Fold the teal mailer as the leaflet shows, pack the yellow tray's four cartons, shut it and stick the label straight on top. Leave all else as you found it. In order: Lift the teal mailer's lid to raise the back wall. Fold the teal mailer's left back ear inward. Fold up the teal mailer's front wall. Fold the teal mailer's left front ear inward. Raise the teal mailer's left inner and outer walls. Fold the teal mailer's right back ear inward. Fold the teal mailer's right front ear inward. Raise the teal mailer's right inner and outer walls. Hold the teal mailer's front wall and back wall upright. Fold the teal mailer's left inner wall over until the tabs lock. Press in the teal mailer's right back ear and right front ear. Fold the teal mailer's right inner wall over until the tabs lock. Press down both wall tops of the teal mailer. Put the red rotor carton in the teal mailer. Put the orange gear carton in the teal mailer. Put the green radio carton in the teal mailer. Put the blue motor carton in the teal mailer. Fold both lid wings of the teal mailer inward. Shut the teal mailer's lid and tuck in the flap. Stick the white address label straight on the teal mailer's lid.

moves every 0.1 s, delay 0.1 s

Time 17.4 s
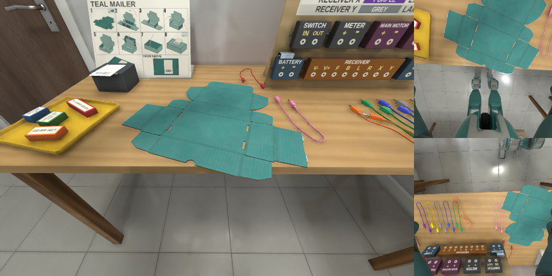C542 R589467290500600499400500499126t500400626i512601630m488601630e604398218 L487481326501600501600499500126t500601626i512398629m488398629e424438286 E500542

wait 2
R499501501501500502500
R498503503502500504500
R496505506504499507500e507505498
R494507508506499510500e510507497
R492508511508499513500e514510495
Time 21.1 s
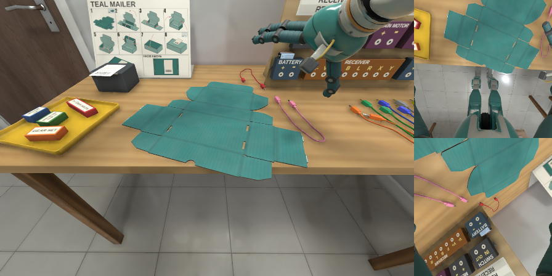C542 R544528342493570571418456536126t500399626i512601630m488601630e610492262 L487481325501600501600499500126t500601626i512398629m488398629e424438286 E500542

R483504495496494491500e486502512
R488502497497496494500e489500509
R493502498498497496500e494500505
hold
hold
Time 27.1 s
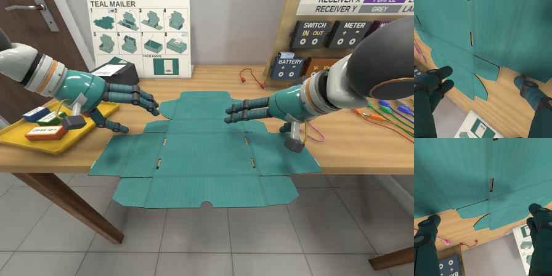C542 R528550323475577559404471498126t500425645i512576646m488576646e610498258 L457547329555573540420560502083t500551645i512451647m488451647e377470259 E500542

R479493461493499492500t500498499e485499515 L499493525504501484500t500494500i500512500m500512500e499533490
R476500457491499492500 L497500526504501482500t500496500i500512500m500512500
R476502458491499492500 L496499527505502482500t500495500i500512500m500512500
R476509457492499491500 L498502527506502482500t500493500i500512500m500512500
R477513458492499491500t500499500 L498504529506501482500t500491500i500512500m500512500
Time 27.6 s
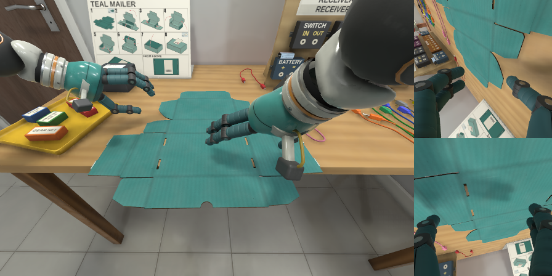C542 R517550300487588547401486498126t500423644i512576646m488576646e598502266 L456544344576549542442581509059t500543645i512467647m488467647e380494254 E500542

R477516459492499492500 L498505530506501482500t500488500i500505500m500505500
R478516462492499493500 L499507528505501483500t500488500i500506500m500506500
R487516477496499495500 L500508516503500490500t500488500
R496516491502500498500 L500507506t500497499i500504499m500504499
R500515497509500500500 L499508501501499500500t500487496i500513496m500513496
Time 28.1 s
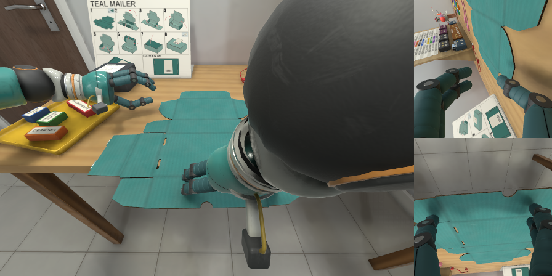C542 R509558285496592540400497498126t500422645i512576646m488576646e585510267 L456547355586528544462591516034t500528645i512476647m488476647e395508258 E500542

R500513497514500500500 L500508500t500498500i500502500m500502500
R500511497517500500500 L500506499t500488497i500508498m500508498
R500510498516500501500 Lt500502502i500495502m500494502
R500506498510499501500t500501500
hold
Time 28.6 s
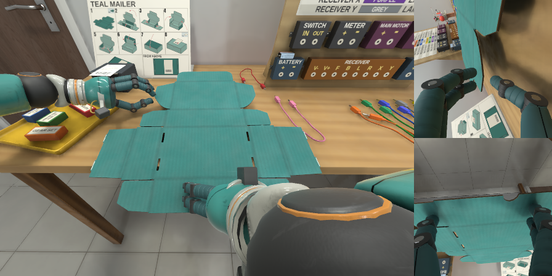C542 R509563284495578562400497497126t500422644i512577646m488576646e584515263 L456549354585527544462591516025t500522645i512480646m488480646e396509258 E500542

L500500501
Rt500501500 Lm500499500
Li500499500
hold
L507502500499500500500
L520506500498500500500
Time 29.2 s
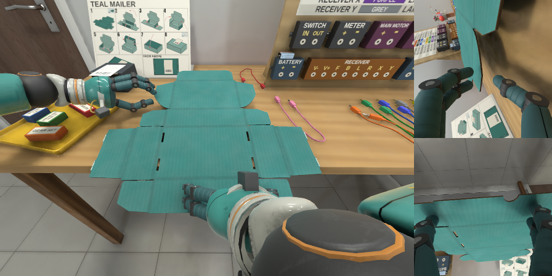C542 R509563284495578562400497497126t500422644i512577646m488576646e584515263 L456549355585528544462591516030t500524645i512477647m488477647e397509259 E500542

Rt500502501 L529506500
L532503499
L532500499501501500500
L532499499
R499497501496500500500 L525499499
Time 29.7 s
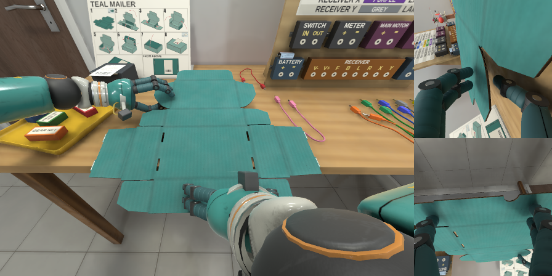C542 R509563284495578562400497497126t500423644i512577646m488576646e584515263 L472551354586528543462591516030t500524645i512477647m488477647e402511261 E500542

R499490501488501500500 L512499500
R500485506489501500500 L502500500
R503484516499501501500
R507486527511501502500t500499500e509488506
R510487537523501502500e512489503
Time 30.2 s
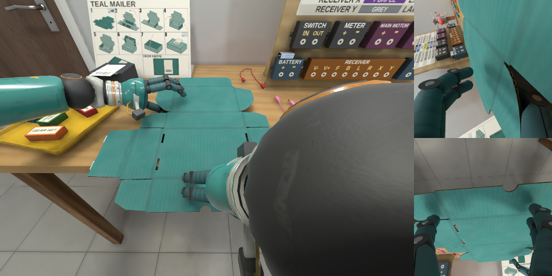C542 R509557289496583556400496498126t500424645i512577646m488576646e586510266 L476550354586528543462591516030t500524645i512477647m488477647e403511261 E500542

R509492543525501502500e510492501
R506499546518501502500
R504507537509500501500
R501511518504500500500
R500514503
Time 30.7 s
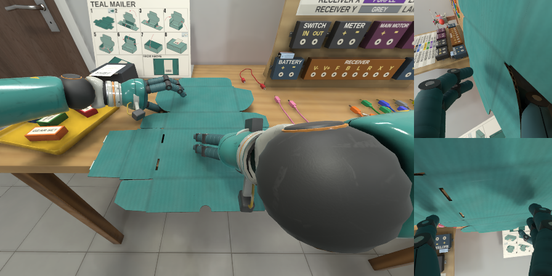C542 R513556310495562578400494498126t500423644i512577646m488576646e589508267 L476551354586528543462591516030t500524645i512477647m488477647e403512261 E500542

R500516498
R500514498 Lt500499500
R501511498 Lt500498500
hold
Lt500497500
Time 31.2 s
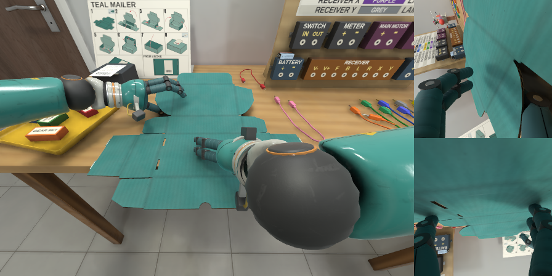C542 R512559311495560580400495498126t500422644i512576646m488576646e588510266 L476551354586528543463591516031t500526646i512477647m488477647e404512261 E500542

Rt500502501 Lt500497499
L500495498503503501500t500497499
L500490491509508502500t500497499
L500488486512511503500
Rt500503501i500499500 L500487484513512503500t500497499
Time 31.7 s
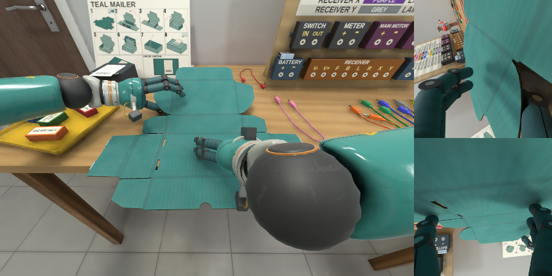C542 R512559311495560580400495498126t500422644i512577645m488576646e588510266 L476548351588526539462589526031t500525646i512477647m488477647e403512261 E500542

L500489484513512504500t500496499
Rt500503500 L500493484513512505500
Ri500498500 L500496483512512506500
L500496483512512506500
R501509499i500497501 L500497483512511506500
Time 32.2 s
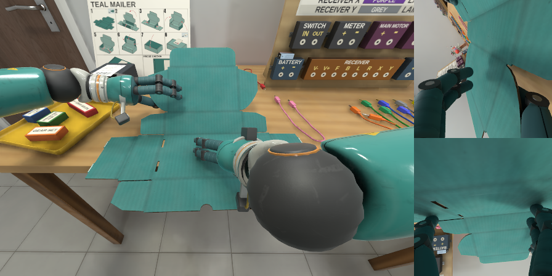C542 R512559311495560580400495497126t500422643i512578644m488576646e589510266 L476544342593527524464574557030t500525646i512477647m488477647e398510259 E500542

Rt500504502 L500498483512511506500t500496499
Ri500496502 L500500483513511505500
Ri500495503 L500501484514510505500
Ri500494503 L500501484514509504500
Rt500505503 L500502485514509504500t500495499
